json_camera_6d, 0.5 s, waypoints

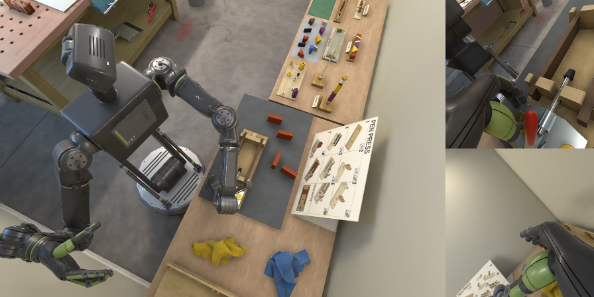R -301 246 562, 91 -34 22, 40 81 -42, 96, tips 15 -12 123, 21 106 124, 4 106 125, -13 107 122, -28 104 102. L -4 162 996, 14 32 94, 54 77 -34, 28, tips 18 -24 125, 24 -67 125, 6 -68 125, -10 -40 65, -21 -39 59. Base. Camera 1030, -2 -40 -92
{"right": {"position": [-0.301, 0.246, 0.562], "rotation": [0.043, -0.471, -0.881, 0.404, 0.815, -0.416], "gripper": 0.096, "thumb": [0.015, -0.012, 0.123], "index": [0.021, 0.106, 0.124], "middle": [0.004, 0.106, 0.125], "ring": [-0.013, 0.107, 0.122], "little": [-0.028, 0.104, 0.102]}, "left": {"position": [-0.004, 0.162, 0.996], "rotation": [0.830, -0.554, 0.062, 0.540, 0.770, -0.339], "gripper": 0.028, "thumb": [0.018, -0.024, 0.125], "index": [0.024, -0.067, 0.125], "middle": [0.006, -0.068, 0.125], "ring": [-0.010, -0.040, 0.065], "little": [-0.021, -0.039, 0.059]}, "base": [0.000, 0.000, 0.000]}

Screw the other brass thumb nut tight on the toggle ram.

{"right": {"position": [-0.301, 0.246, 0.562], "rotation": [0.042, -0.472, -0.880, 0.404, 0.814, -0.417], "gripper": 0.096, "thumb": [0.015, -0.012, 0.123], "index": [0.021, 0.106, 0.124], "middle": [0.004, 0.106, 0.125], "ring": [-0.013, 0.107, 0.122], "little": [-0.028, 0.104, 0.102]}, "left": {"position": [-0.006, 0.173, 0.991], "rotation": [0.835, -0.547, 0.068, 0.535, 0.774, -0.339], "gripper": 0.027, "thumb": [0.015, -0.025, 0.124], "index": [0.024, -0.067, 0.125], "middle": [0.006, -0.068, 0.125], "ring": [-0.010, -0.040, 0.064], "little": [-0.021, -0.039, 0.059]}, "base": [0.000, 0.000, 0.000]}
